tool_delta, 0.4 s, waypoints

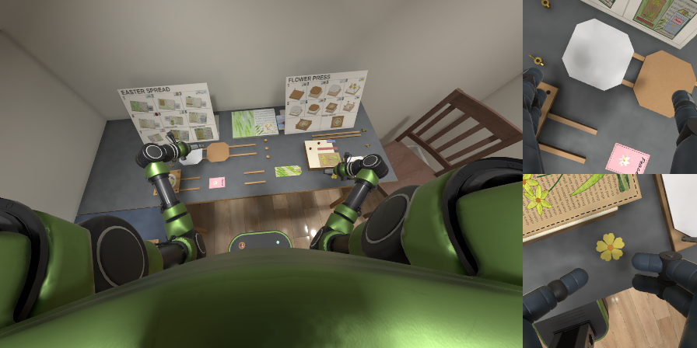R 379 808 357, 10 97 23, 98 -7 -16, 40, tips 0 -29 130, 12 28 131, -12 28 131. L -353 719 438, -13 88 46, 91 -8 41, 126, tips 0 75 145, 12 -74 147, -12 -74 147. Base. Camera 851, 0 91 41, 100 0 0

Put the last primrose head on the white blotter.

R507502536508472501499t500500500i500500500m500500500 L500500500
